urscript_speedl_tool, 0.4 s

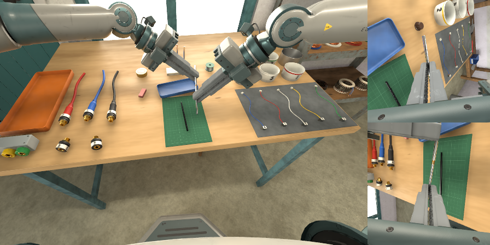R 44 342 362, -64 76 1, 76 64 -2, 4. L 35 344 468, 76 64 -1, 64 -76 -1, 5. Camera 452, 0 79 61, 100 0 0

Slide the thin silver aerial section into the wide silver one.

speedl(in_tool([0.032, 0.001, 0.000, 0.00, 0.00, 0.00]), a=5) # right
rq_move(255) # right
speedl(in_tool([0.000, 0.000, 0.000, 0.00, 0.00, 0.00]), a=5) # left
rq_move(255) # left
